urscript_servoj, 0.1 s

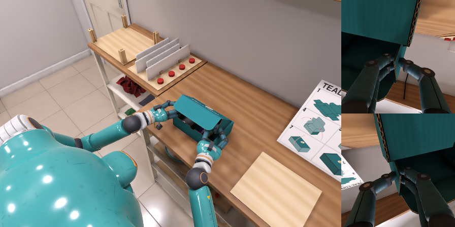R joints 22 31 -29 124 -18 -45 -35, 534 -116 979, 96 27 -9, -26 96 13, 0, tips 0 -10 143, 12 3 146, -12 4 146. L joints 23 20 -26 121 -13 -46 -48, 542 80 981, 95 -29 -12, 27 95 -13, 0, tips 0 7 144, 12 -6 147, -12 -7 146. Torso joints 478. Base. Camera 70 -309 1646, 47 45 -76, 66 -75 -4
servoj([0.3873, 0.5406, -0.5145, 2.1598, -0.3137, -0.7859, -0.6038]) # right
rq_move(255) # right
set_thumb([0.000, -0.010, 0.143]) # right
set_index([0.012, 0.003, 0.146]) # right
set_middle([-0.012, 0.004, 0.146]) # right
servoj([0.3974, 0.3442, -0.4579, 2.1142, -0.2261, -0.8088, -0.8459]) # left
rq_move(255) # left
set_thumb([0.000, 0.007, 0.144]) # left
set_index([0.012, -0.006, 0.147]) # left
set_middle([-0.012, -0.007, 0.146]) # left
set_torso([0.478])
set_base([0.000, 0.000, 0.0000])

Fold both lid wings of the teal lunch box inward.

servoj([0.3190, 0.4952, -0.5033, 2.1053, -0.4558, -0.6367, -0.5742]) # right
set_thumb([0.000, 0.012, 0.132]) # right
set_index([0.012, -0.019, 0.133]) # right
set_middle([-0.012, -0.019, 0.132]) # right
servoj([0.3318, 0.3186, -0.4613, 2.0610, -0.3543, -0.6329, -0.8241]) # left
set_thumb([0.000, -0.017, 0.130]) # left
set_index([0.012, 0.017, 0.135]) # left
set_middle([-0.012, 0.013, 0.134]) # left
set_base([0.000, 0.000, -0.0002])
